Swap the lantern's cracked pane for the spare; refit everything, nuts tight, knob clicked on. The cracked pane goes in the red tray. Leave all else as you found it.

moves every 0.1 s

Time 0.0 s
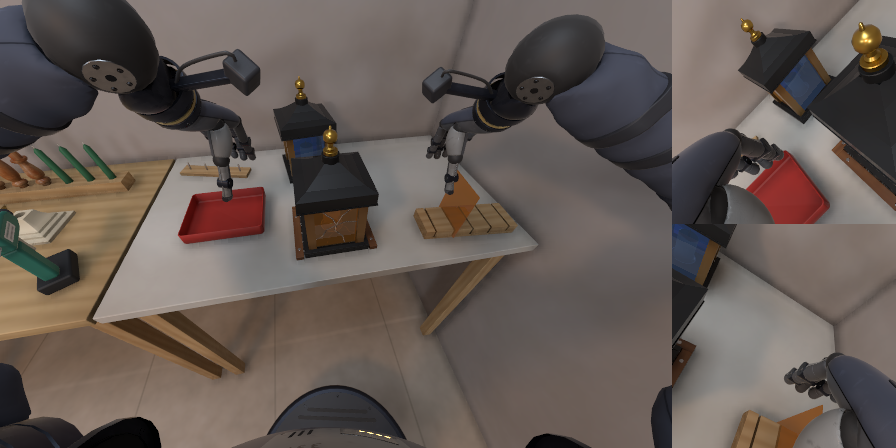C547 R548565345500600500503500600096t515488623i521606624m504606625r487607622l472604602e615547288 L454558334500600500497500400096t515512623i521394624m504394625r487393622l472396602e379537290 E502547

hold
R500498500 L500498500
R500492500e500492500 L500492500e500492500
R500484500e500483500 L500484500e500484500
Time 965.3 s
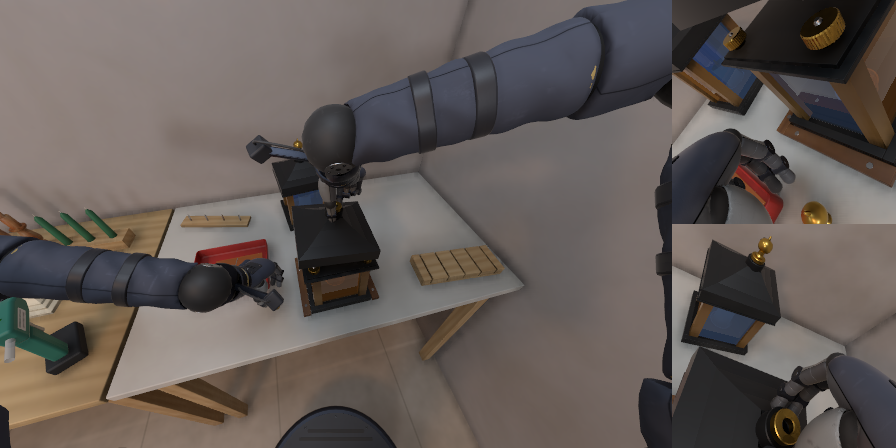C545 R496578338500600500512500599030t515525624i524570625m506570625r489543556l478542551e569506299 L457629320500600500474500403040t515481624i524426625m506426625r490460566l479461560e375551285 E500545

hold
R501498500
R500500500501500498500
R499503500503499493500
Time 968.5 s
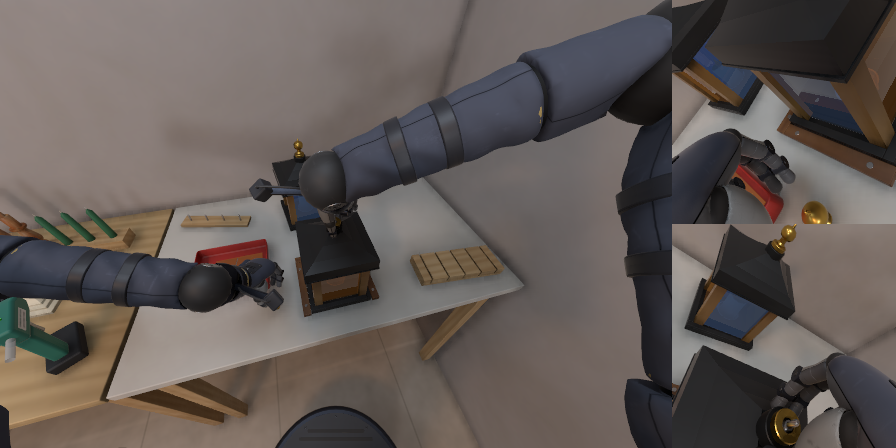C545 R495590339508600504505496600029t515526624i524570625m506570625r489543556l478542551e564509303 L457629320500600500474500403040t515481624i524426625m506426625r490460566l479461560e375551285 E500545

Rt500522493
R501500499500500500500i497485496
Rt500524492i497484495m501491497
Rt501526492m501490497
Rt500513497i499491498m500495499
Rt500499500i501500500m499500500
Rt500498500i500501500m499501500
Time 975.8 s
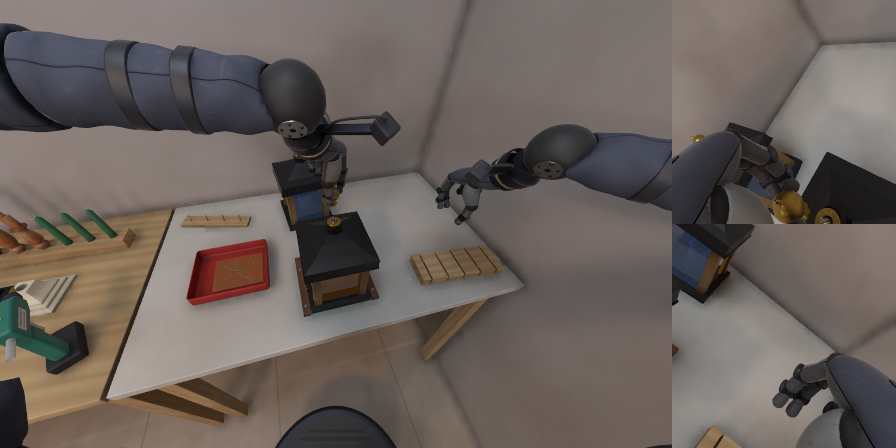C545 R563588348500600500474500597040t515519624i524574625m506574625r490541566l479539560e626533267 L495568340500600501474501403021t516472624i524436625m506436625r490458558l478459552e409514300 E500545

Lt500494499i499504499m500503499e500497498
Lt500495499m500502499
Li499503499r500500501l501501501
L500500500t500496499m501501499l501501502
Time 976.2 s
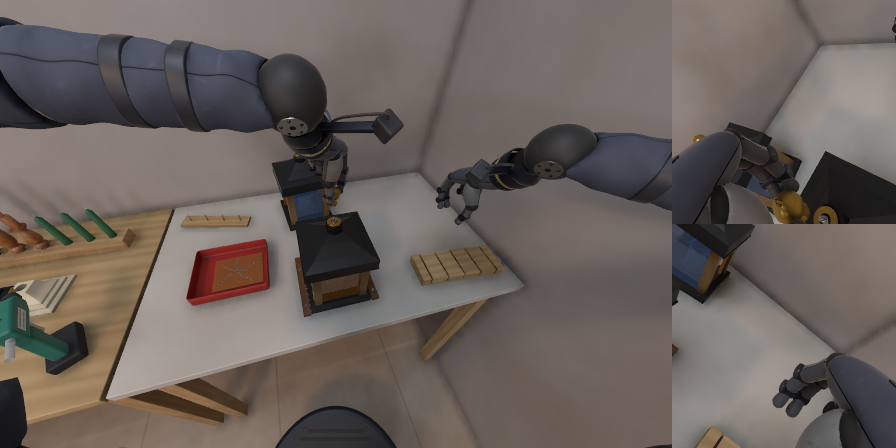C545 R563588348500600500474500597040t515519624i524574625m506574625r490541566l479539560e626533267 L495568339500600500474500403022t515473625i524436625m506435625r490458557l478459552e409513299 E500545

L500507499t500497499i500502499m501501500r500501503l501501503
L500515499500500499500t500495499i500503500m500502500
L501518500t501491498i499505499m500504499r500500501l500500501
L500516500t501487497i499507498m500506498r499499498l500499499
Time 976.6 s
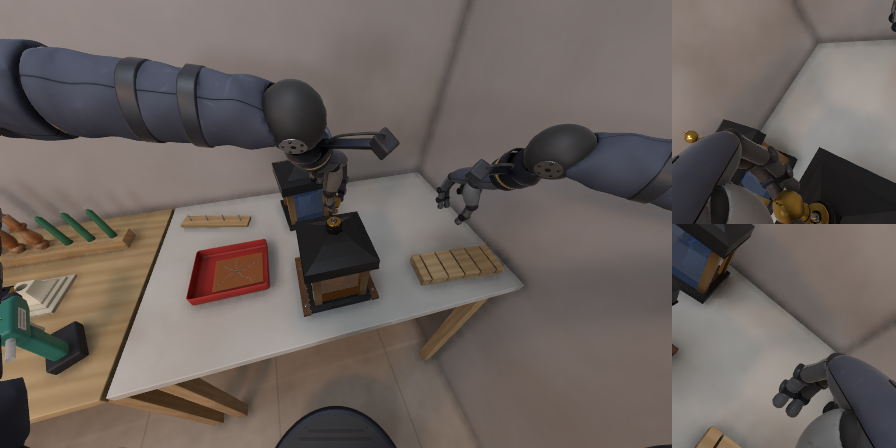C545 R563588348500600500474500597040t515519624i524574625m506574625r490541566l479539560e626533267 L496573339500600500474500403022t515473624i524436626m506435626r490458560l479460554e409515301 E500545

L500511500t501490497i499506498m500504498l500500498
L500508499t501493498i499504499m500503499r500499497l500499498
L500506499t501495499i499503499m500502499r500500499l500500499
L500505500t501493499m500503499
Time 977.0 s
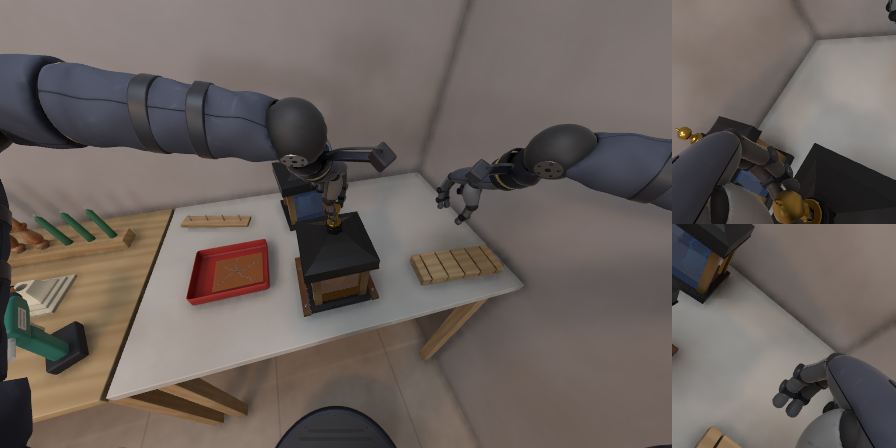C545 R563588348500600500474500597040t515519624i524574625m506574625r490541566l479539560e626533267 L496578339500600500474500403022t515473624i524436625m506436625r490457557l478459552e409517302 E500545

L500503500t501491498i499505499
Lm500504499r500500499l500500499
Lt501492498
Lt501493499i499504499m500503499
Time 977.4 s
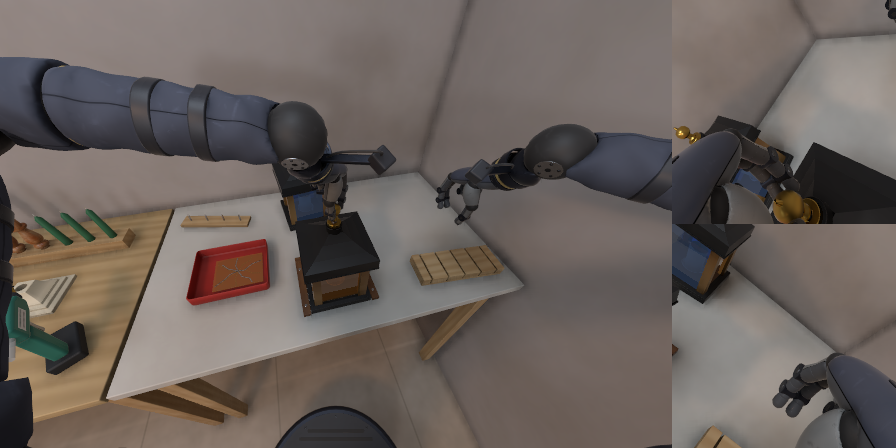C545 R563588348500600500474500597040t515519624i524574625m506574625r490541566l479539560e626533267 L496578339500600500474500403021t515472624i524436626m506436626r490458557l478459551e409517302 E500545

Lt500496499i499503499m500502499r500500501l501500501
L500502500t500497499m500501499r500500502l501501502
L500504500t500498499i500502499
L500504500t500499500i500501500m500501500r500500499l500500499
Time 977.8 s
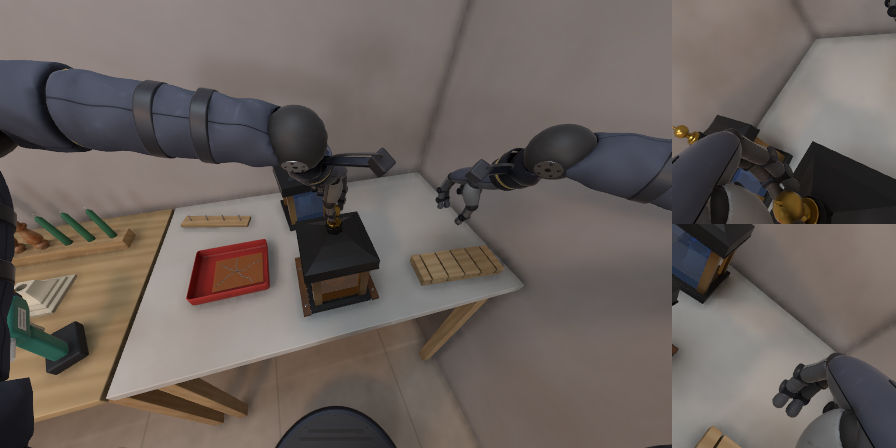C545 R563588348500600500474500597040t515519624i524574625m506574625r490541566l479539560e626533267 L496579339500600500474500403023t515473624i524436625m506435625r490458558l478460553e409518302 E500545

Lt501500500i500499500m500499500
Lt500501500i500497500m500498500
Lt500503500i500496500m500496500
Lt500504500i500495500m500495500
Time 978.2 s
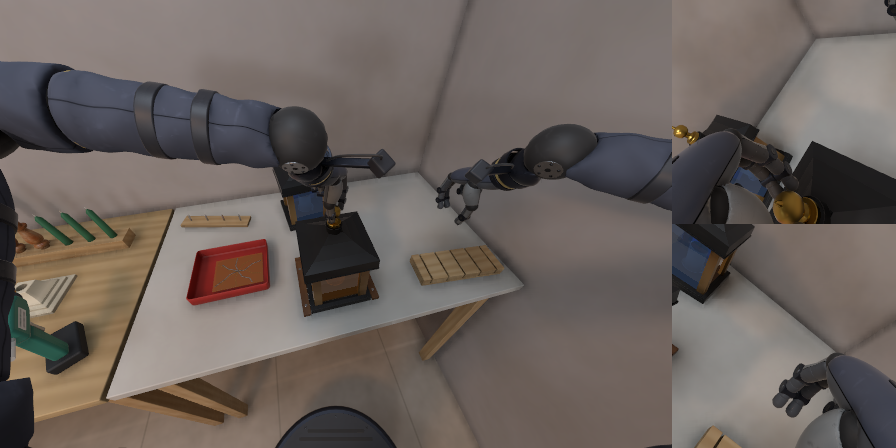C545 R563588348500600500474500597040t515519624i524574625m506574625r490541566l479539560e626533267 L496580339500600500474500403028t515476625i524433626m506432625r490458557l478459552e410518302 E500545

Lt500502500i500495500r500501502l500501502
Li500497500r500502506l501501505
Li500499500r500501506l500500504
Ll500500502
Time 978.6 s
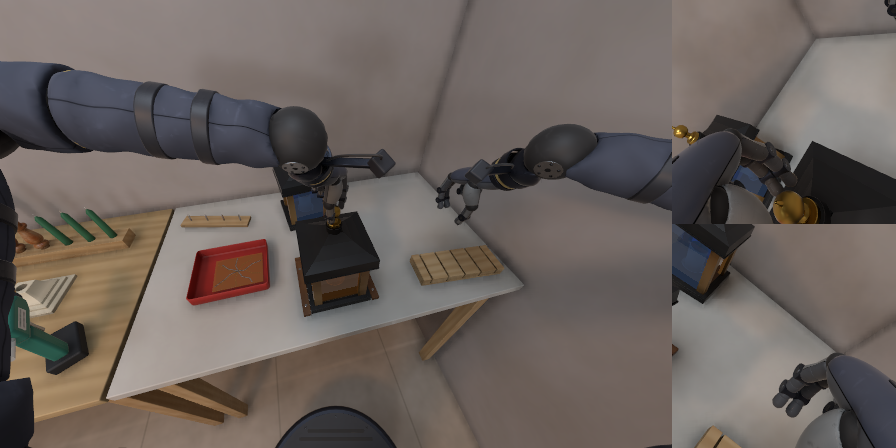C545 R563588348500600500474500597040t515519624i524574625m506574625r490541566l479539560e626533267 L496580339500600500474500403033t515477624i524429626m506429625r490460562l478460556e409518302 E500545

Lr500500502l500500502
Lr500500502
Lr500500502
L500499500r500500502l500500502
L500494500e501494497
L499489500
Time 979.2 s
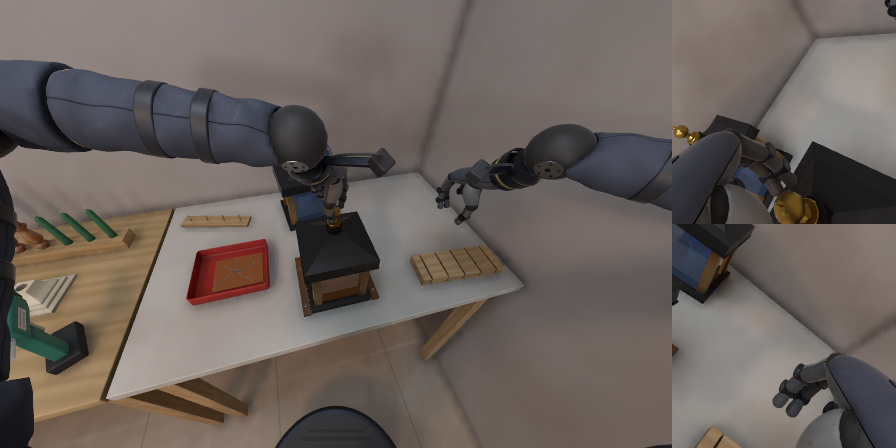C545 R563588348500600500474500597040t515519624i524574625m506574625r490541566l479539560e626533267 L496579339500600500474500403033t515477624i524429626m506429625r490460565l478460558e410517302 E500545

L499486499l501501501
L499487499
L500492500
hold
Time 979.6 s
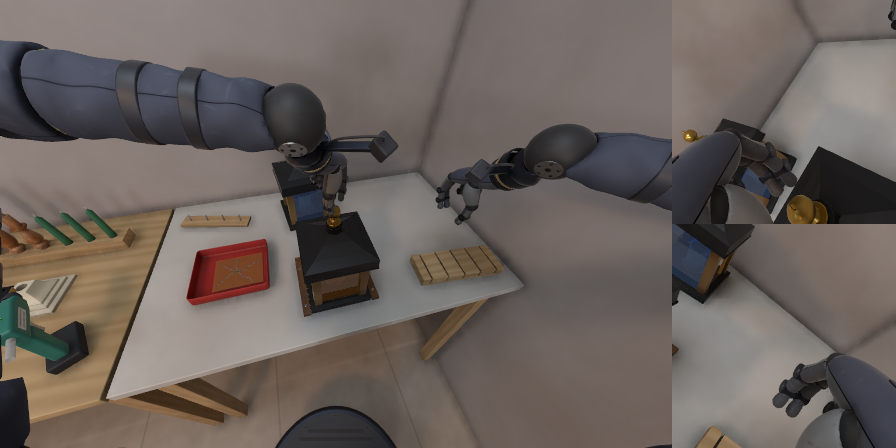C545 R563587348500600500474500597040t515519624i524574625m506574625r490541566l479539560e626533267 L495574339501600500474500403033t515477624i524429626m506429625r490460566l479461560e409515301 E500545

hold
Lt500495500i500505500m500504500
Lt500491500i500509500m500508500
Lt501486497i499507498m500506498r500500499l500500499
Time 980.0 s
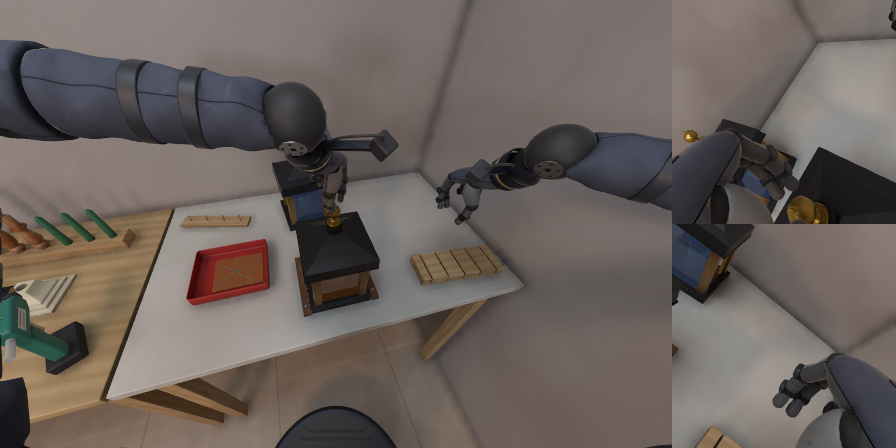C545 R563588348500600500474500597040t515519624i524574625m506574625r490541566l479539560e626533267 L496574340500600500474500403021t515471624i524436626m506435625r490460566l479461560e409515301 E500545

Lt500498500i500504500m500503500r500500501l500499500
Lt499498500i500503500m500504500l500500501
Lm500503501r500500501l500500501
Lt500498500m500501500
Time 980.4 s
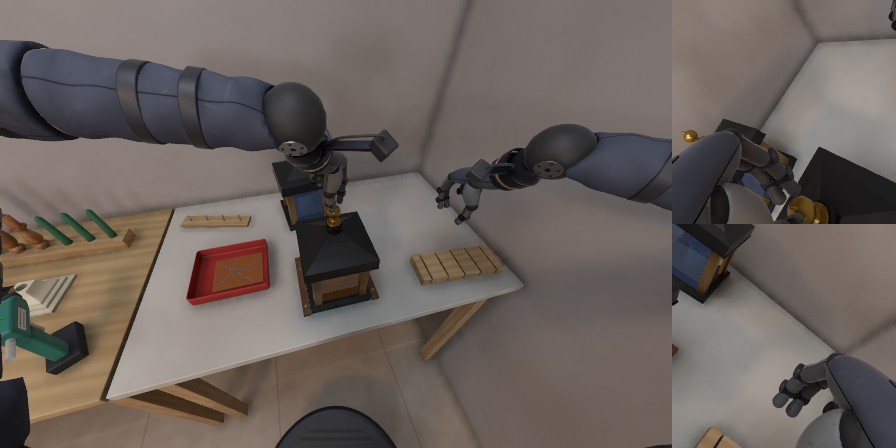C545 R563588348500600500474500597040t515519624i524574625m506574625r490541566l479539560e626533267 L496574340500600500474500403013t515467624i524439625m506439625r490460566l479461560e409515301 E500545

Lt502478492i498512496m499510495r500500498l500500498
Lt500499500i500501500m500501500r500500499l500500499
L500504500t501490496i499505498m500506498r500500498l500500499
L500508500t499511504i501494502m501496503r500500501l500500501
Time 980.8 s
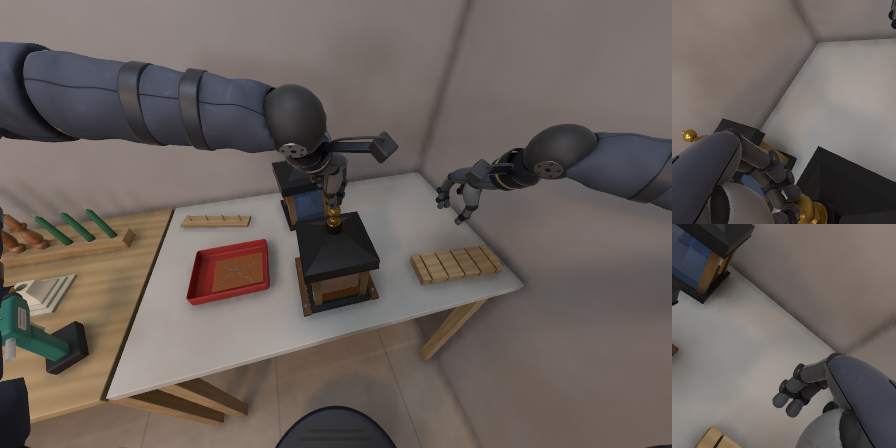C545 R563587348500600500474500597040t515519624i524574625m506574625r490541566l479539560e626533267 L496575340501600500474501403000t516459622i523445624m506443623r490460565l478461559e409515301 E500545

L499508500
L499509500t499509503m500496502
L500512501m500495502
L500513500t500504501m500494503
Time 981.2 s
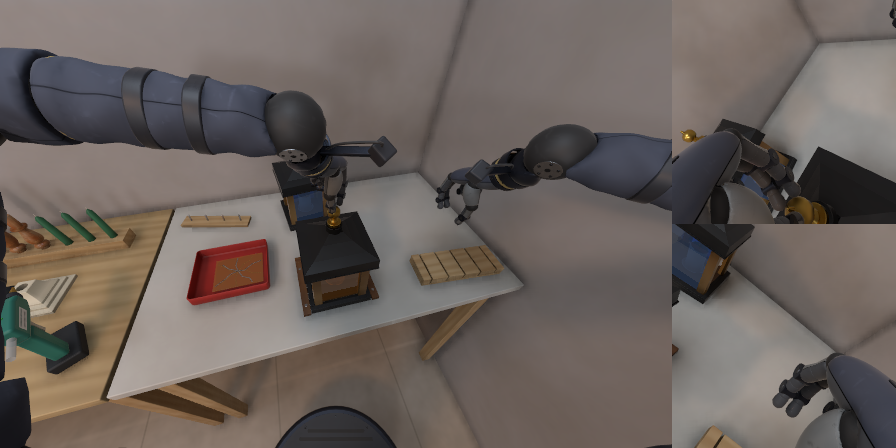C545 R563588348500600501474499597040t515519624i524574625m506574625r490541566l479539560e626533267 L496576340501600501474502403009t515466624i524440625m506445622r490460566l478461560e409516301 E500545

Lm500493505
Lm501491505
Lm501491506
Lm501490506
Lm501489507
Lm501488507
Lm501487507
L499508499m501486508
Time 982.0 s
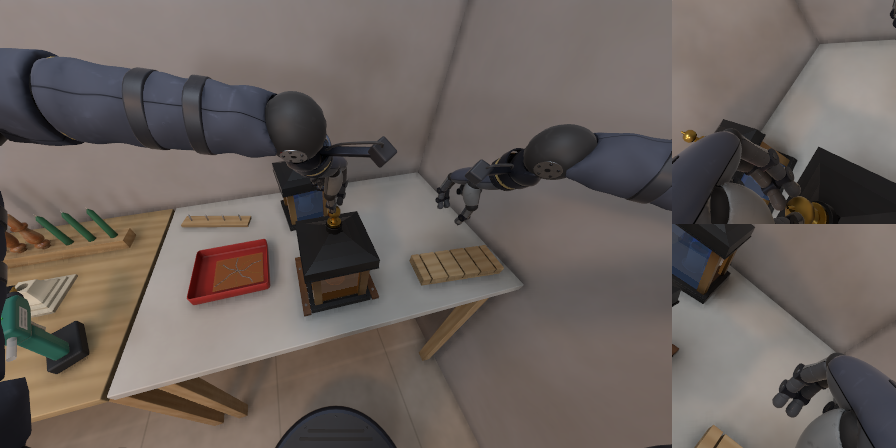C545 R563587348500600501474499597040t515519624i524574625m506574625r490541566l479539560e626534267 L496575340501600502474502403009t515466624i524440625m506444623r490460566l478461560e409516302 E500545

L499505499m500485508
L499502500m500485507
L500500501t500502500i500496500m500481506
L500498501499500500500t500510499i500488500m500487499
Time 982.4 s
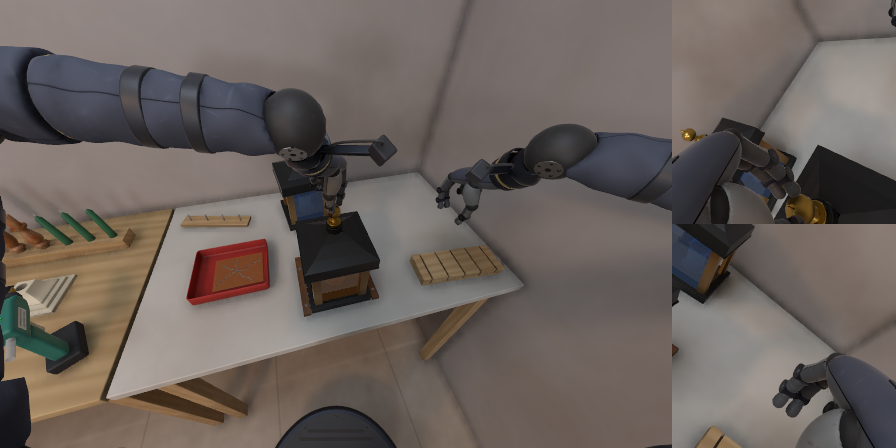C545 R563587348500600500474500597040t515519624i524574625m506574625r490541566l479539560e626533267 L495575340500600500474500403020t515469625i524439625m506429630r490460566l478461560e409516301 E500545

Lm500497496
Li500492500m500502495
Lm500504497
hold
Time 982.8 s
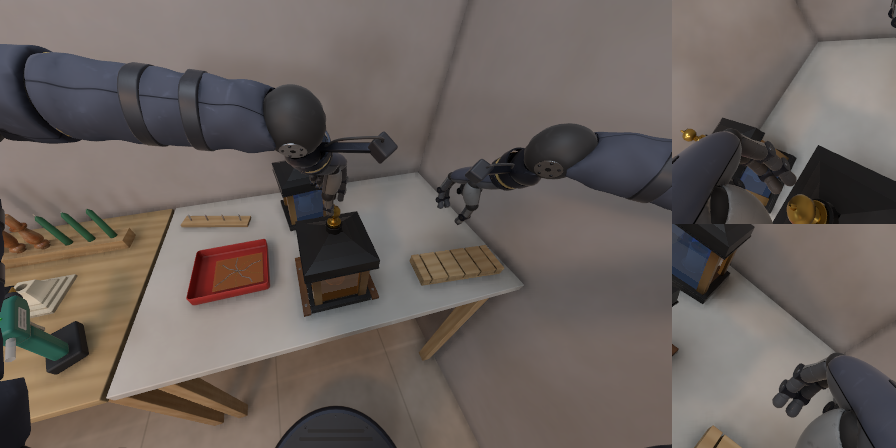C545 R563587348500600501474499597040t515519624i524574625m506574625r490541566l479539560e626533267 L495574339500600500474500403036t515478624i524428625m506427625r490460566l478461560e409516301 E500545

hold
hold
hold
L500505500
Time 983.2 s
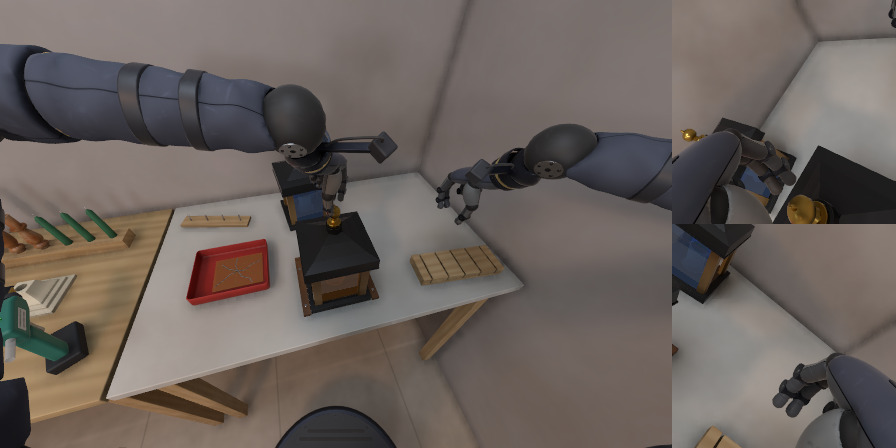C545 R563587348500600500474500597040t515519624i524574625m506574625r490541566l479539560e626533267 L495575340500600500474500403036t515479624i524428625m506428625r490460566l478461560e409516301 E500545

L500510500
L500513500e502502502
L500512499
L501507499
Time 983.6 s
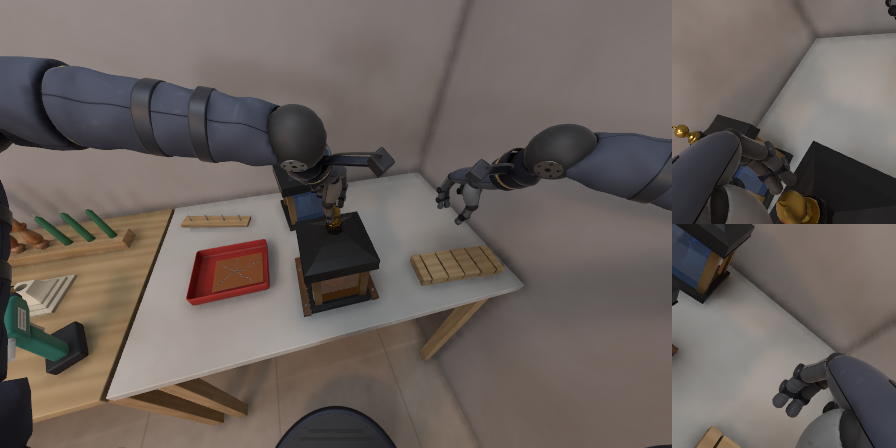C545 R563588348500600500474500597040t515519624i524574625m506574625r490541566l479539560e626533267 L495579339500600500474500403036t515479624i524428625m506428625r490460566l478461560e409517302 E500545

hold
hold
Lt500496500i500504500m500504500
Li500505500m500505500
Lt500496500i500505500
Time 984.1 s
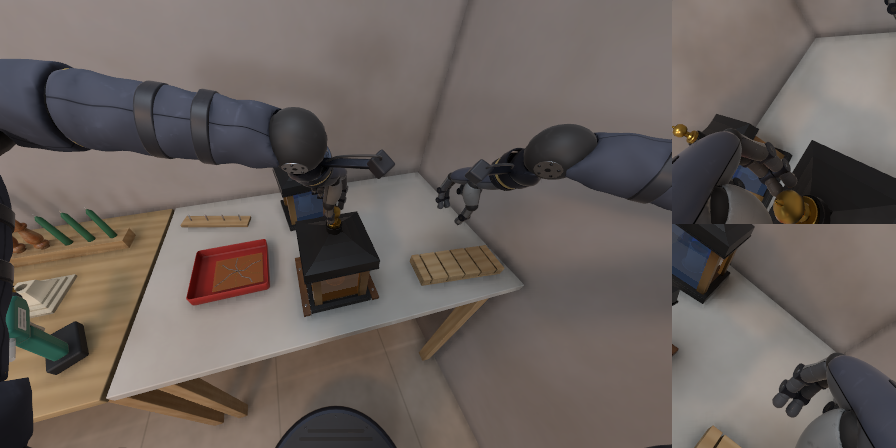C545 R563588348500600500474500597040t515519624i524574625m506574625r490541566l479539560e626533267 L496580339500600500474500403032t515477624i524430625m506430625r490460566l478461560e410517302 E500545

Lt500496500i500505500m500505500
Li500503500
Lt500497499m500501499
Lt502479494i499510497m500508496r500500498l501500498
Lt504464484i497518493m499516492r500500497
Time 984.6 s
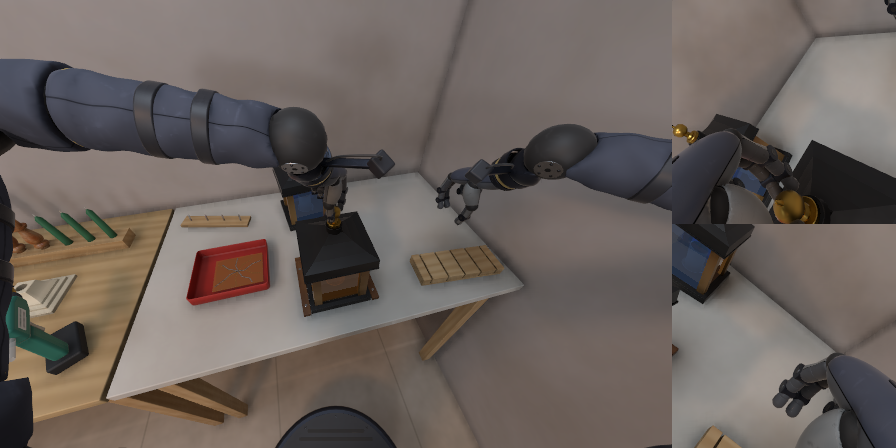C545 R563588348500600500474500597040t515519624i524574625m506574625r490541566l479539560e626533267 L496580339500600500474500403022t515472624i524435625m506435624r490460566l478461559e410517302 E500545

Lt505462482i497519492m499517492l501500497
Lt504464484i497519493m499517493r500500497l501500497
Lt504468486i498518494m500515494r500500497
Lt503473489i498514495m500513495r500500497l500500498
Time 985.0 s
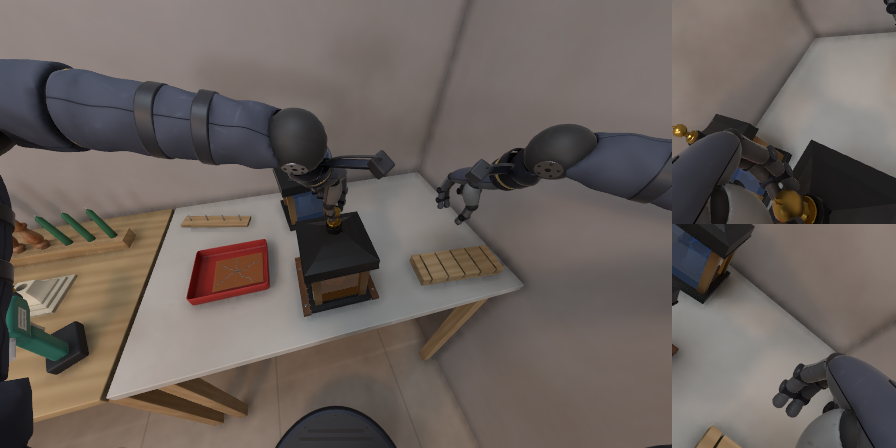C545 R563588348500600500474500597040t515519624i524574625m506574625r490541566l479539560e626533267 L496580339500600500474500403019t515470624i524436625m506436624r490460562l479461556e410517302 E500545

Lt502479493i498511497m500510497r500500497l500500498
Lt501486496i498507498m500506498l500500498
L500497501t501491498i498505499m500503499r500499497l500499498
L500496501t500494499i499503499m500502500l500499498
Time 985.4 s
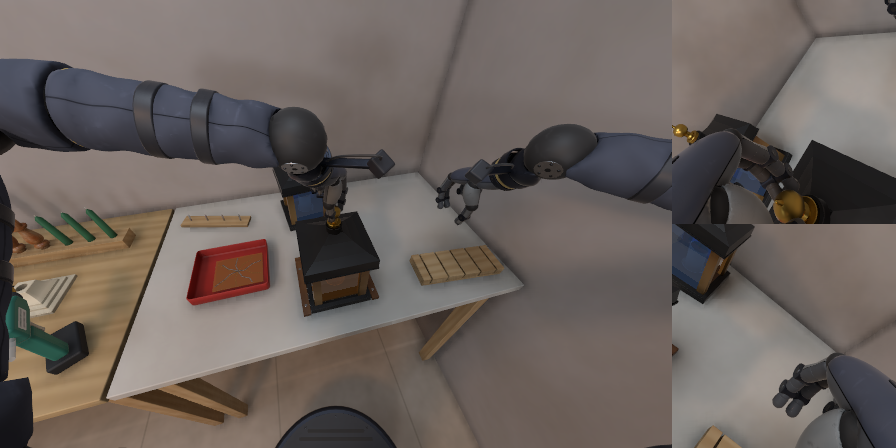C545 R563588348500600500474500597040t515519624i524574625m506574625r490541566l479539560e626533267 L495580339500600500474500403021t515472624i524436625m506436625r491460559l479460553e410517302 E500545

L500496500t500495499i499503499m500501500
Lt500496499i500502499r499498500l500499500
Lt500496499i500501500m500500499r499499501
Lr500500502l500500502
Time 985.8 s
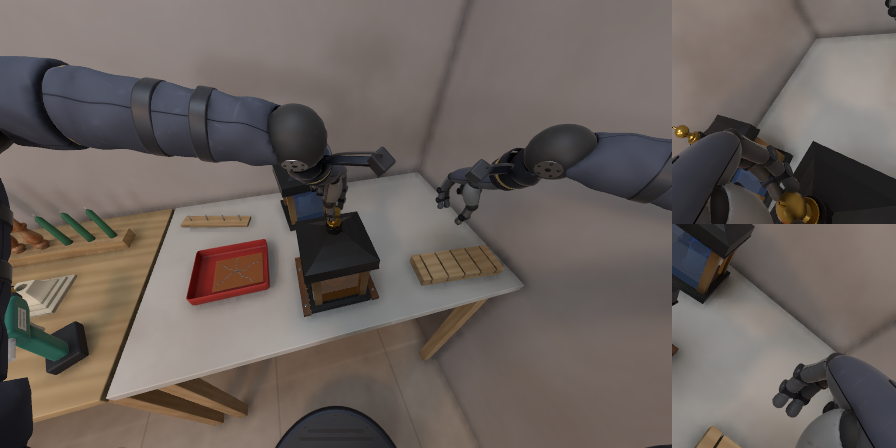C545 R563588348500600500474500597040t515519624i524574625m506574625r490541566l479539560e626533267 L496579339500600500474500403023t515473624i524435626m506435625r490458558l478459553e410517302 E500545

Lm500501500r500500501
Lt500499500i500501500l500501500
Lt500501500i500500499m500500501r500500499l500500499
Lt500502500i500498500m500498500
Lt500503500i500496500m500496500r500500499
Lt500504500i500495500m500495500
Lt500506500i500493500m500493500r500500502l501501502
